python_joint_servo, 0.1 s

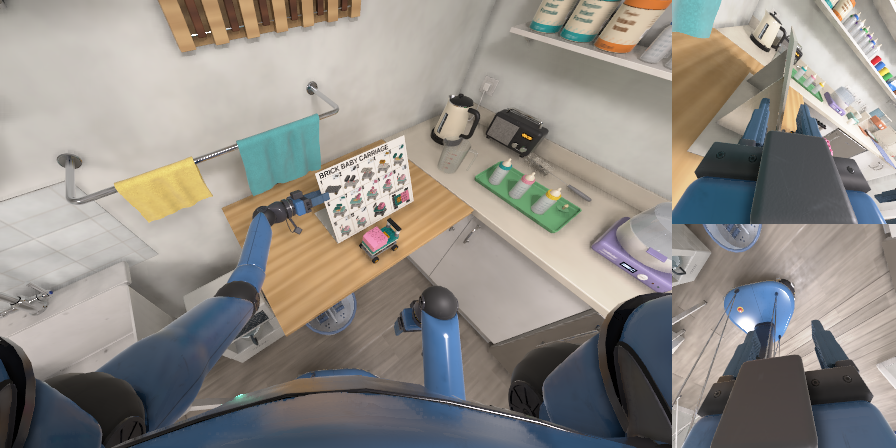R joints 6 -26 135 0 -109 -6, 264 -235 91, -1 1 -100, 0 -100 -1, 75. L joints -1 31 51 89 -60 -68, 714 11 193, 48 -87 -9, -75 -46 47, 40. Torso joints 831. Base. Head -3 54. Camera 104 -5 840, 59 -3 -80, -5 -100 0
right.servo_j([0.110, -0.457, 2.362, 0.006, -1.910, -0.111])
right.gripper.move(0.075)
left.servo_j([-0.019, 0.536, 0.895, 1.551, -1.041, -1.193])
left.gripper.move(0.040)
torso.move(0.831)
base.move(0.000, 0.000, 0.000)
head.move(-0.055, 0.935)

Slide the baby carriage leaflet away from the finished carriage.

right.servo_j([0.111, -0.457, 2.362, 0.006, -1.910, -0.112])
left.servo_j([0.036, 0.463, 1.078, 1.486, -1.101, -1.070])
left.gripper.move(0.070)
